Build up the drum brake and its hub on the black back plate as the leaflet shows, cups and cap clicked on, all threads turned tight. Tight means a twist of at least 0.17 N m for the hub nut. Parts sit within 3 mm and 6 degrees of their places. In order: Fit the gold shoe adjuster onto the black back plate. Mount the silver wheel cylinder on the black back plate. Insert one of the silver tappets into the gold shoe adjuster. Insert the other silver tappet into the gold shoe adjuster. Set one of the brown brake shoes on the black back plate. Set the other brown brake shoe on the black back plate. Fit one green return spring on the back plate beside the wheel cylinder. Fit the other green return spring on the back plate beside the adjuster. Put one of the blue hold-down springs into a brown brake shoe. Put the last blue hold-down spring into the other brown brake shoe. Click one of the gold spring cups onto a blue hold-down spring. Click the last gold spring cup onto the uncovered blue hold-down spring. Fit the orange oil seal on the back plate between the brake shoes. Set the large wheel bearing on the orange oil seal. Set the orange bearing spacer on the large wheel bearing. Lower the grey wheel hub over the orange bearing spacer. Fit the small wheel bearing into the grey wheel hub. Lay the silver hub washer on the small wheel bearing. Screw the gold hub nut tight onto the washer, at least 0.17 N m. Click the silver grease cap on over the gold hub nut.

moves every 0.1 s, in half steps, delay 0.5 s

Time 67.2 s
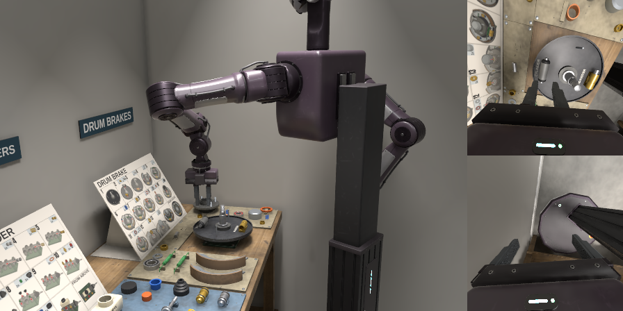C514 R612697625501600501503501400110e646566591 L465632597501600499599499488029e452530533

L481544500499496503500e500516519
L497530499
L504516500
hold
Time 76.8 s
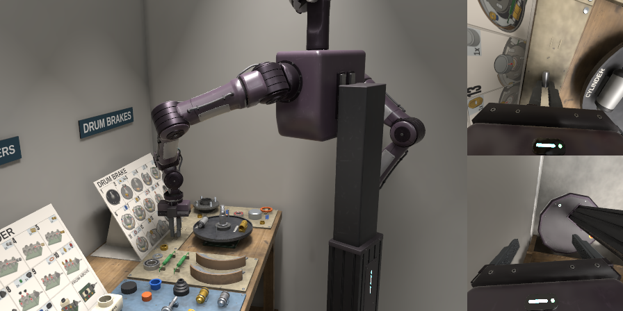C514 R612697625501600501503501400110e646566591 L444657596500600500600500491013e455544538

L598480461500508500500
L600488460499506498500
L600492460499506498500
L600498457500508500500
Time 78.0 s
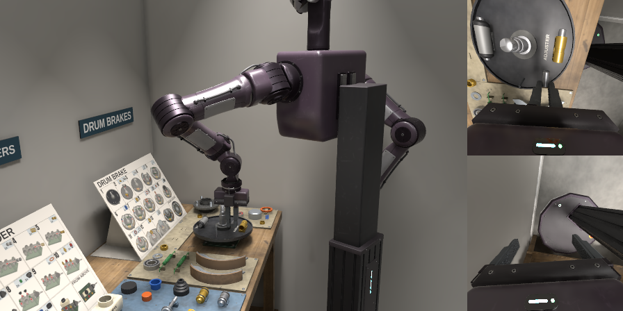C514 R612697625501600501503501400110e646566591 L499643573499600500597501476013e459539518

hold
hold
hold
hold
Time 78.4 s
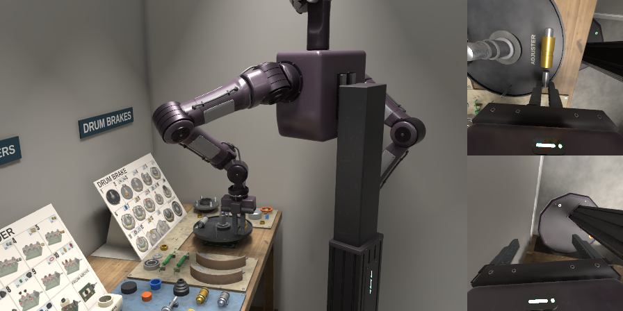C514 R612697625501600501503501400110e646566591 L502648575500600500597500474013e459543523

hold
hold
hold
L501500506
L501500513
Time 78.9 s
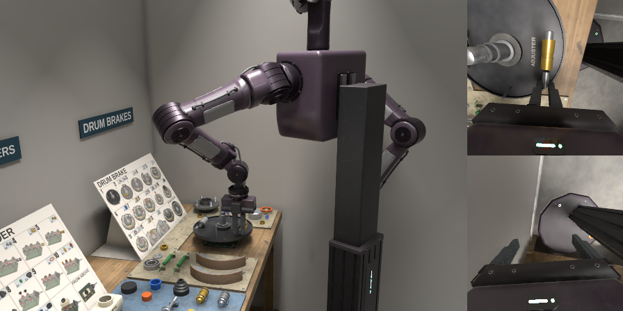C514 R612697625501600501503501400110e646566591 L502648575500600500597500474013e459543523

L503498517
L506498517
L507498519
L505500516
L504500514
L504500510
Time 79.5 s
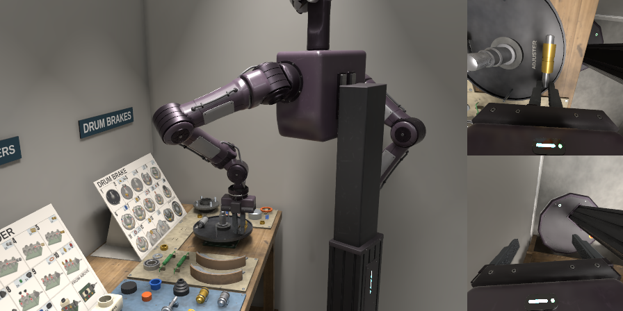C514 R612697625501600501503501400110e646566591 L502648577500600500597500474013e458544524

hold
L501500502
hold
hold
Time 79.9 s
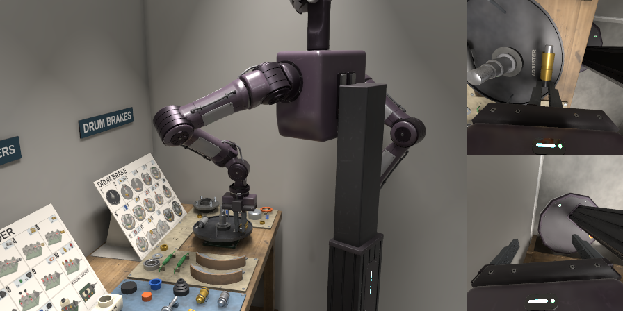C514 R612697625501600501503501400110e646566591 L503648581500600500597500474013e458546529

L500500500501500502510
hold
hold
hold
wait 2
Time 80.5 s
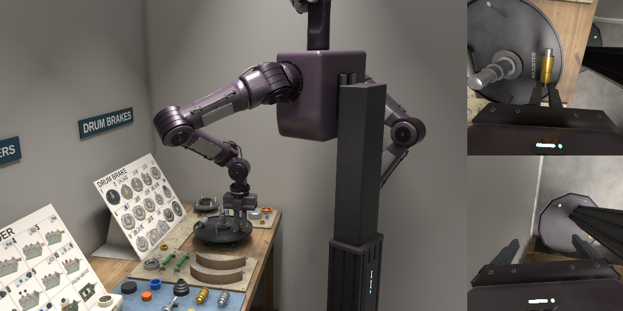C514 R612697625501600501503501400110e646566591 L503648582500600500597500474013e458547530

hold
hold
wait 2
L504478500
L502460496500496500511
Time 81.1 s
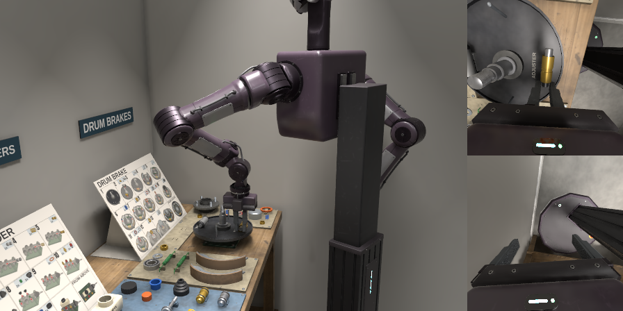C514 R612697625501600501503501400110e646566591 L503648582500600501597501474022e458547530

L496458486500480500500
L491464470500464500519
L484476451500454500500
L479488435500448500525
L476496423500446500500
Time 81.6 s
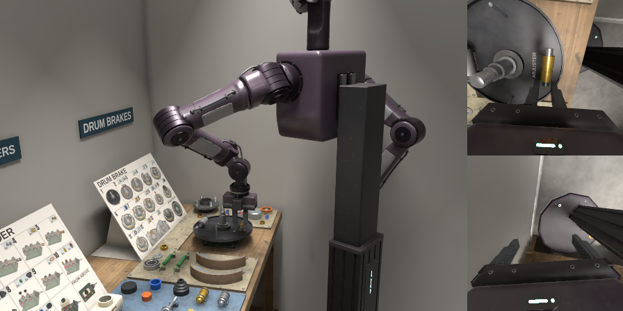C514 R612697625501600501503501400110e646566591 L503646582500600500597500474023e457546530

L475500417500448500500
L473504413500448500500
L470506413500446500500
L470508413500446500500
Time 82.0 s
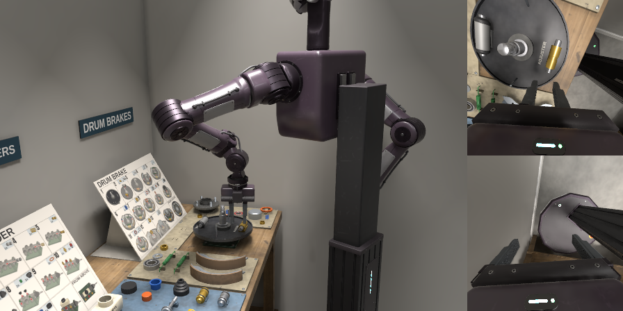C514 R612697625501600501503501400110e646566591 L500639575500600500600500498038e459540520

L471510415500446500500e555448452
L471514415500446500500
L472516421500448500500
L475518424498448501500
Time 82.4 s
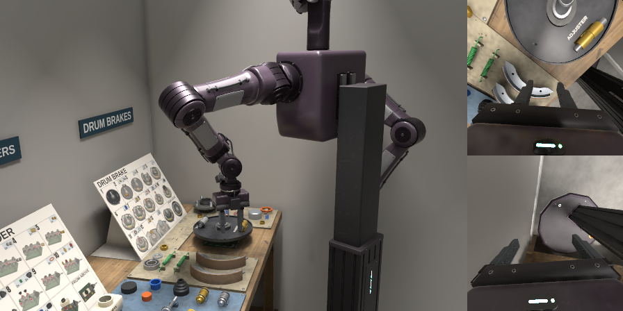C514 R612697625501600501503501400110e646566591 L494639557500600500592500539049e470526499

L478520434500448500500
L482524452500456500500
L491524470500466500500
L496518486500480500500
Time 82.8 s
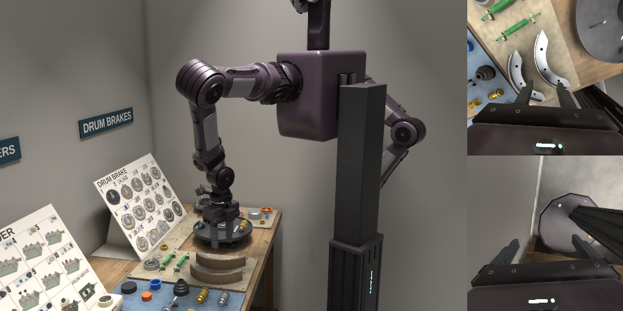C514 R612697625501600501503501400110e646566591 L487641538500600500568500573049e482514488

L501514497498490501500
hold
hold
L501498502
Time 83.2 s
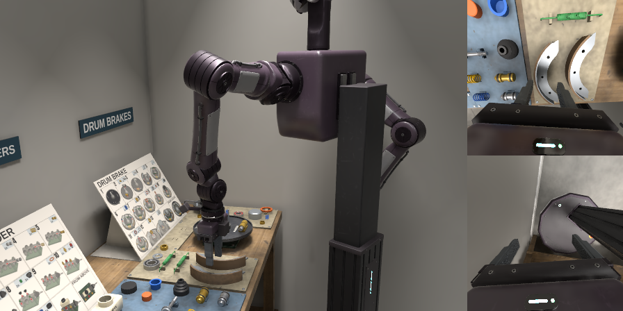C514 R612697625501600501503501400110e646566591 L482646523500600500536500593049e485510486

hold
hold
hold
hold
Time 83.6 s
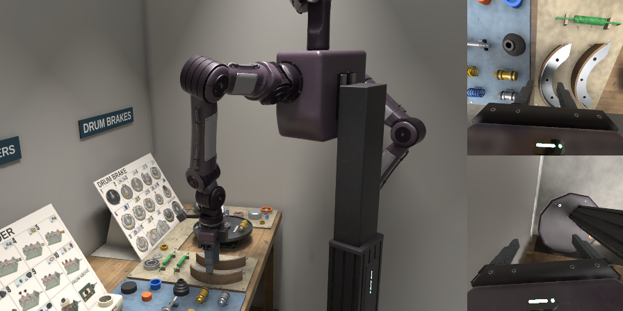C514 R612697625501600501503501400110e646566591 L481650521499600499526501597049e484512487

L499500503
hold
hold
hold
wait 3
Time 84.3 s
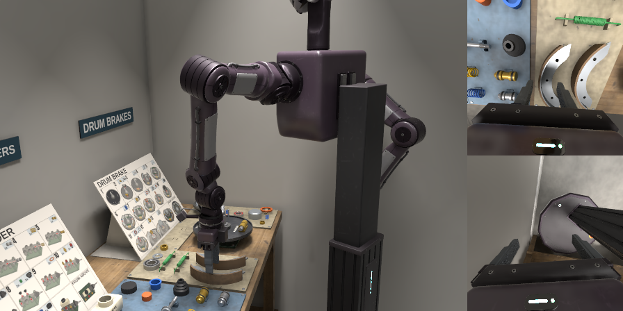C514 R612697625501600501503501400110e646566591 L481650521499600499526501597049e483512487

L504514502502498499500
L506530501
L503536501
L501532502500498500500
L501522502
L501512502
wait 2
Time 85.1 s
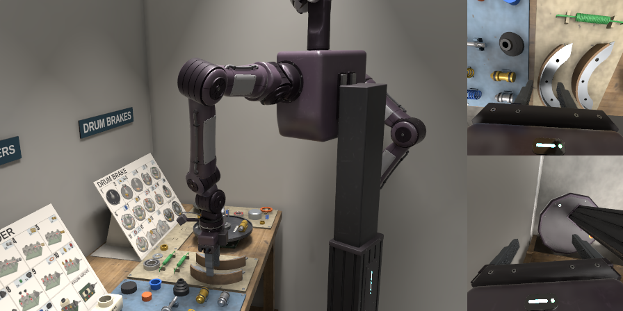C514 R612697625501600501503501400110e646566591 L482653521500600500525500597049e481515489

L500498500500500500474
hold
L501500502
hold
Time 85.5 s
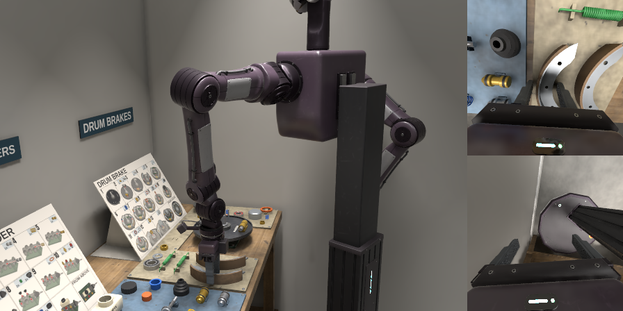C514 R612697625501600501503501400110e646566591 L482659521500600500524500597049e477519491

hold
hold
hold
hold
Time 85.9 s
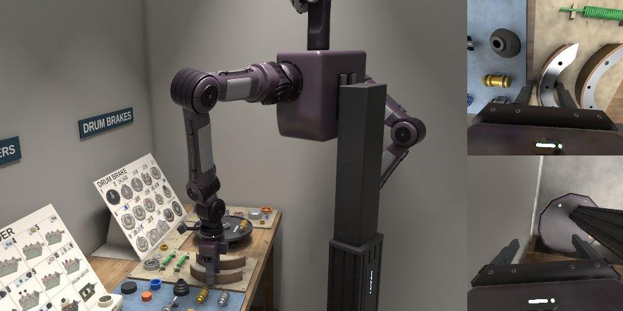C514 R612697625501600501503501400110e646566591 L481659521500600500524500597043e477519491

L501480502
L501458506
L501438525
L503428550
L502436572
L502452588
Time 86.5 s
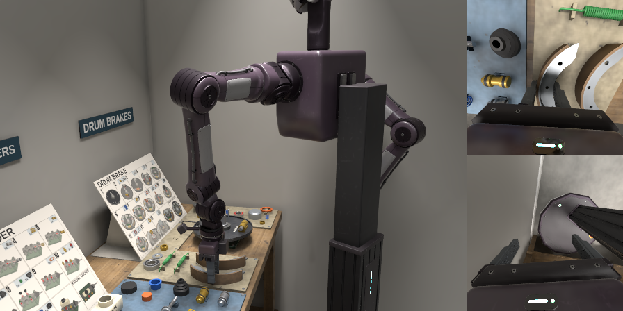C514 R612697625501600501503501400110e646566591 L482659521500600500525500597032e478518491

L500466596
L500474599499502498500
L501478600
L501482600
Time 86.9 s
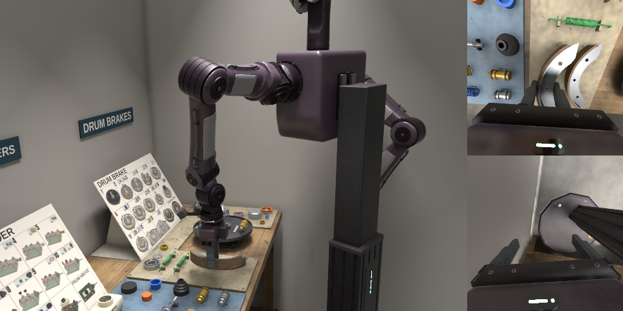C514 R612697625501600501503501400110e646566591 L482647527500600500524500597032e483512487

L502488599
L503494592
L503502573
L504510549e471522548
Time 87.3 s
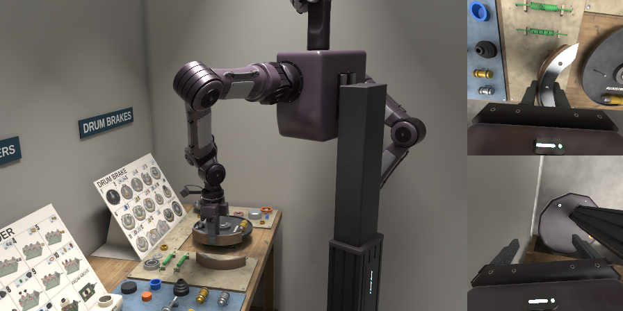C514 R612697625501600501503501400110e646566591 L482639547501600500525500597032e477518491

L503512524
L501510506501500502500
hold
hold
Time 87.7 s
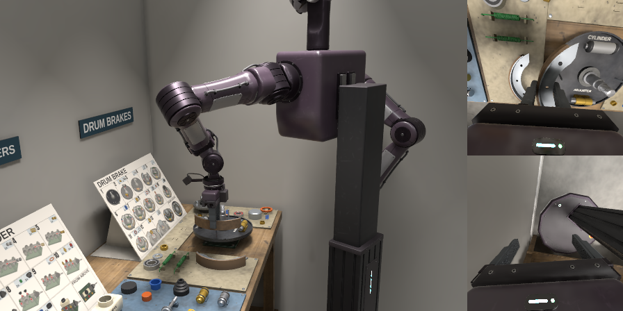C514 R612697625501600501503501400110e646566591 L482636568501600500525500597032e464530506

hold
L503498501
hold
hold
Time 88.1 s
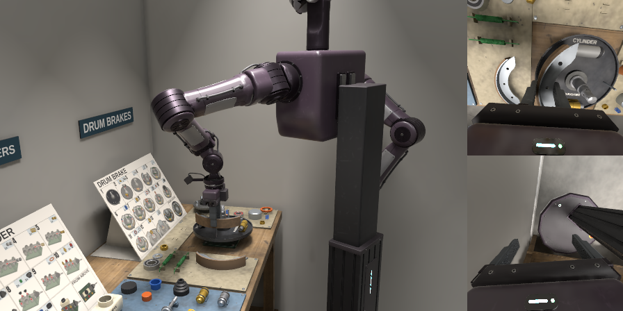C514 R612697625501600501503501400110e646566591 L482639575501600500525500597032e460534514

hold
hold
hold
hold
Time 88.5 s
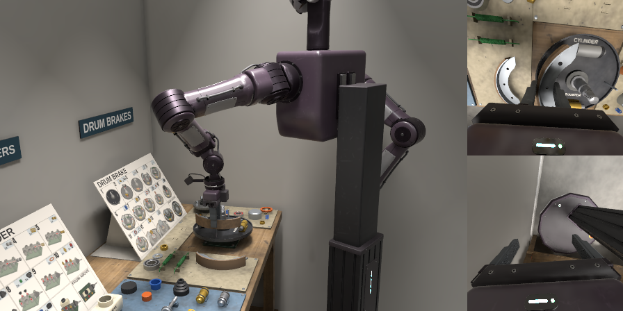C514 R612697625501600501503501400110e646566591 L482640575500600500525500597032e460534513

hold
hold
L504496500
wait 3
L503506501
L503516501
L502520499
L502522499
L503526501
